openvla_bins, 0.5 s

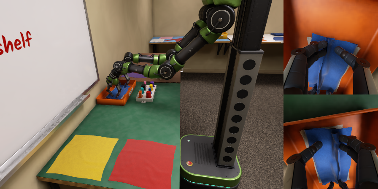R -158 -92 1464, 6 89 45, 96 6 -26, 38, tips 0 -28 146, 12 26 147, -12 27 146. L -204 3 1298, 7 89 46, -99 -1 15, 17, tips 0 17 145, 12 -16 146, -12 -17 146. Base. Camera 614, -6 -89 -46

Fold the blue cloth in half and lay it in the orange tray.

128 128 128 128 128 128 76 128 128 128 128 128 128 128 128 128 128 130 129 128 128 128 37 128 128 128 128 128 128 128 128 128 128 128 128
